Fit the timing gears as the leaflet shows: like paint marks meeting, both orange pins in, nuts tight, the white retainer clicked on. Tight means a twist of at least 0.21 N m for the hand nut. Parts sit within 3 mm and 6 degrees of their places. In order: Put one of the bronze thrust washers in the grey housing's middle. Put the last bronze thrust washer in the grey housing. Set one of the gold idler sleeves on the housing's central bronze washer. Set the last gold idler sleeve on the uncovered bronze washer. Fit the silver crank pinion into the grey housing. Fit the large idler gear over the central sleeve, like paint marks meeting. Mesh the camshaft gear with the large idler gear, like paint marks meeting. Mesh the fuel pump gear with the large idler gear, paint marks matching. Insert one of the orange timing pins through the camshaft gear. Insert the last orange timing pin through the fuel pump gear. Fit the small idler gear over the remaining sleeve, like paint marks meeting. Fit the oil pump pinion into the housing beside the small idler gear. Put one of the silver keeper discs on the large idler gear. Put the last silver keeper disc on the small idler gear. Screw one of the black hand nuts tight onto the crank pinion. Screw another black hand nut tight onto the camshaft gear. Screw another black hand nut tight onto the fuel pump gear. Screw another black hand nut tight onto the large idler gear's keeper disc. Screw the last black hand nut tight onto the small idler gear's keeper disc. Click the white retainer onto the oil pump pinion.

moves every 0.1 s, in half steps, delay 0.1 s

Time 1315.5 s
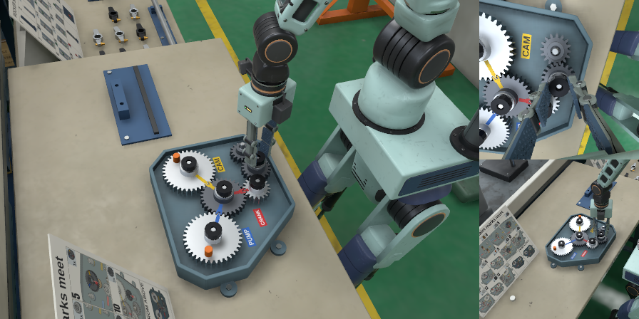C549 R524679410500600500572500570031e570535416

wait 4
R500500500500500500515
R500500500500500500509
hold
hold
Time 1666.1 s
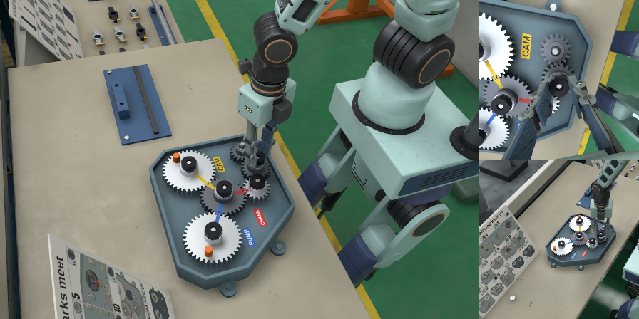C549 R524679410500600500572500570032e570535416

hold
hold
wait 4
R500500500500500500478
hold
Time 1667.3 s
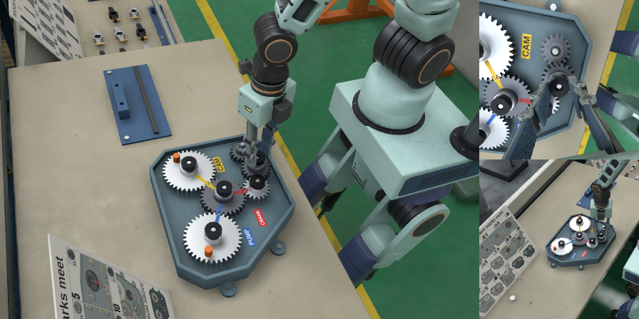C549 R524679410500600500572500570032e570535416

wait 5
R500500500500500500515
R500500500500500500509
hold
hold
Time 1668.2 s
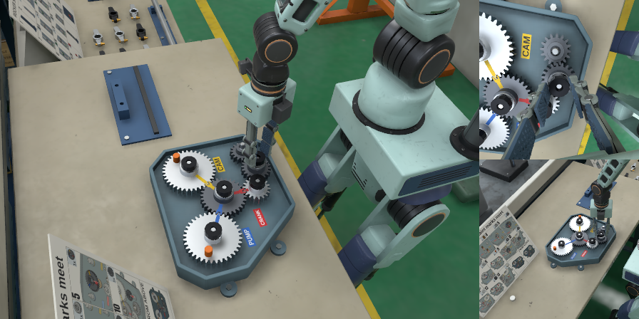C549 R524679410500600500572500570039e570535416

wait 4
R500500500500500500478
hold
hold
hold
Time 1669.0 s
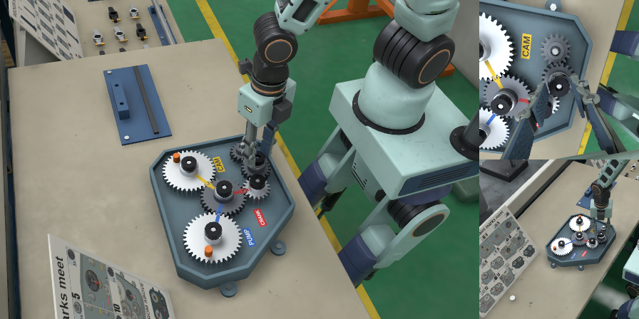C549 R524679410500600500572500570034e570535416

hold
hold
hold
hold
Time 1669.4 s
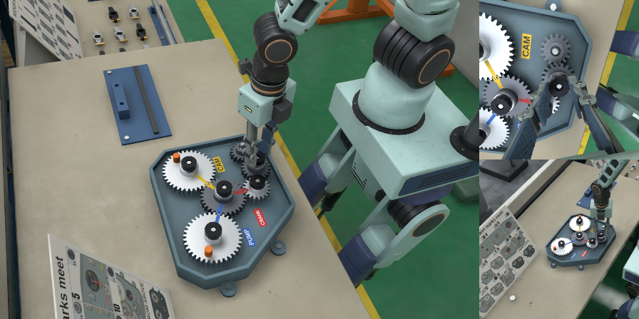C549 R524679410500600500572500570031e570535416

hold
hold
hold
R500500500500500500515
R500500500500500500509
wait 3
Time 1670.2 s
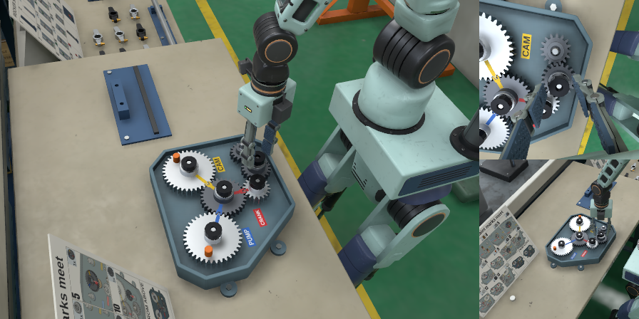C549 R524679410500600500572500570046e570535416

hold
hold
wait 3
R500500500500500500478
hold
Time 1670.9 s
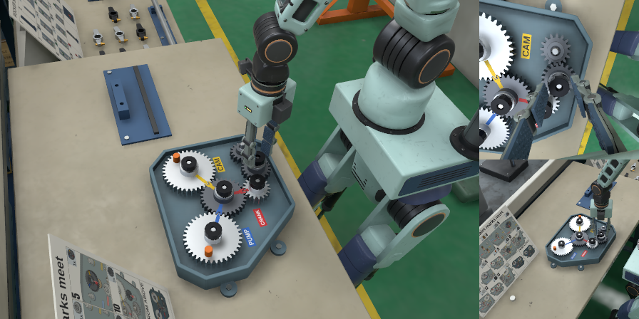C549 R524679410500600500572500570040e570535416

hold
hold
hold
hold
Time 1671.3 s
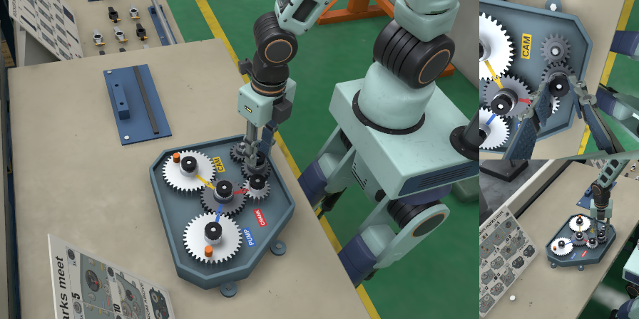C549 R524679410500600500572500570032e570535416

hold
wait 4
R500500500500500500514
R500500500500500500509
hold
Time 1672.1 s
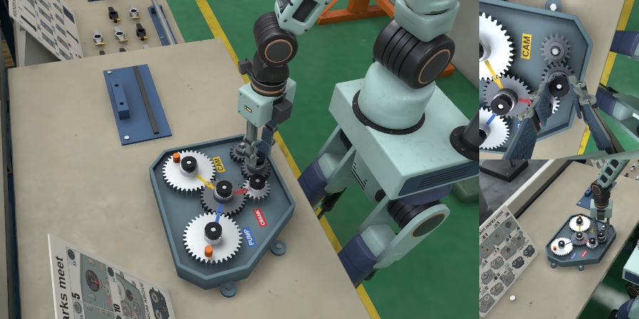C549 R524679410500600500572500570033e570535416

hold
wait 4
R500500500500500500478
hold
hold
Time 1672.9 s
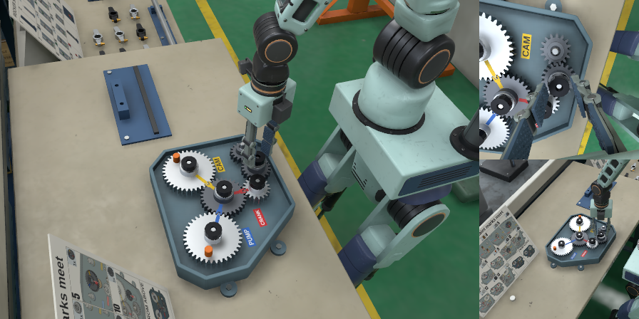C549 R524679410500600500572500570037e570535416

hold
hold
hold
hold
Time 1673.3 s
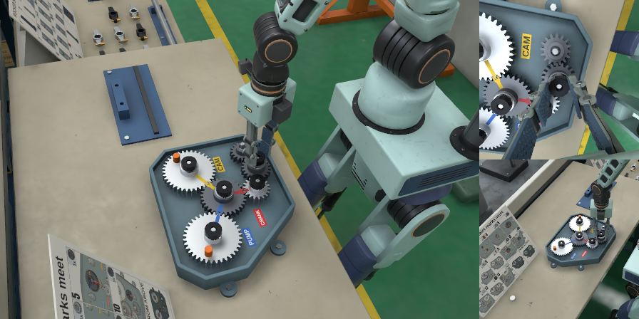C549 R524679410500600500572500570031e570535416

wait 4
R500500500500500500515
R500500500500500500509
hold
hold
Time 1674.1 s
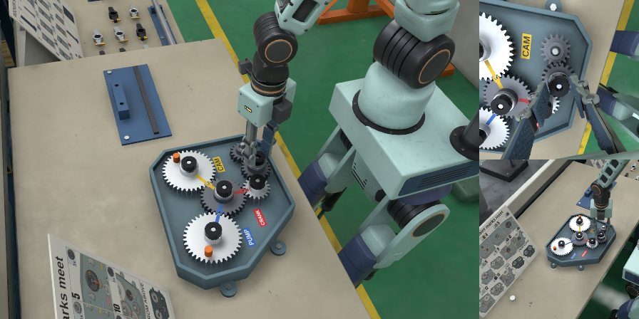C549 R524679410500600500572500570041e570535416

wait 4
R500500500500500500478
hold
hold
hold
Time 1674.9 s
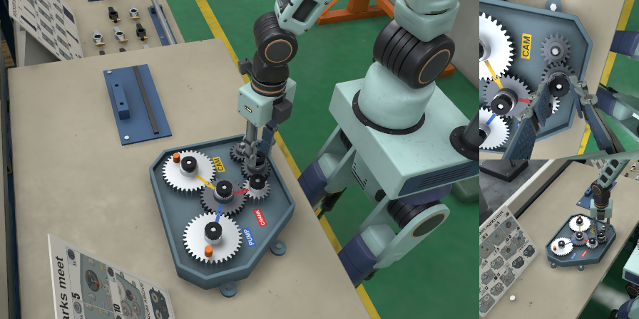C549 R524679410500600500572500570032e570535416

hold
hold
hold
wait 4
R500500500500500500514
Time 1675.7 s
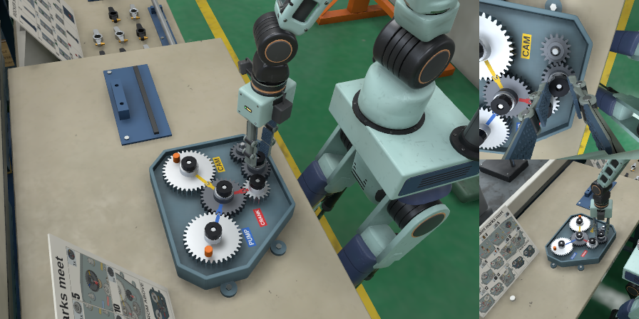C549 R524679410500600500572500570031e570535416

R500500500500500500509
hold
hold
hold
